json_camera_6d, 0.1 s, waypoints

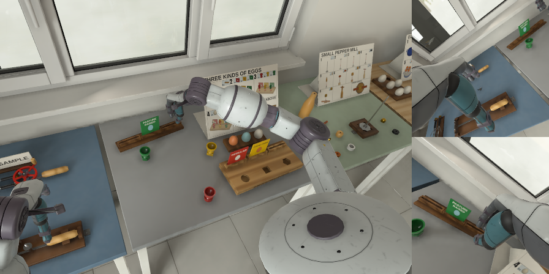R -134 -89 1218, -12 66 74, -55 -67 50, 21, tips 22 37 154, 29 78 155, 6 79 155. L -448 212 769, -11 66 75, 41 71 -57, 119, tips 21 14 152, 30 -130 154, 6 -130 154. Base. Camera 1022, 10 -66 -75
{"right": {"position": [-0.134, -0.089, 1.218], "rotation": [-0.828, 0.346, -0.442, -0.548, -0.669, 0.502], "gripper": 0.021, "thumb": [0.022, 0.037, 0.154], "index": [0.029, 0.078, 0.155], "middle": [0.006, 0.079, 0.155]}, "left": {"position": [-0.448, 0.212, 0.769], "rotation": [0.906, -0.245, 0.344, 0.409, 0.712, -0.570], "gripper": 0.119, "thumb": [0.021, 0.014, 0.152], "index": [0.030, -0.130, 0.154], "middle": [0.006, -0.130, 0.154]}, "base": [0.000, 0.000, 0.000]}

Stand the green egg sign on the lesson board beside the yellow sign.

{"right": {"position": [-0.191, -0.099, 1.224], "rotation": [-0.835, 0.339, -0.433, -0.534, -0.688, 0.491], "gripper": 0.021, "thumb": [0.022, 0.037, 0.153], "index": [0.030, 0.079, 0.155], "middle": [0.006, 0.078, 0.155]}, "left": {"position": [-0.448, 0.213, 0.769], "rotation": [0.907, -0.247, 0.342, 0.409, 0.714, -0.569], "gripper": 0.119, "thumb": [0.021, 0.013, 0.152], "index": [0.030, -0.130, 0.154], "middle": [0.006, -0.130, 0.154]}, "base": [0.000, 0.000, 0.000]}
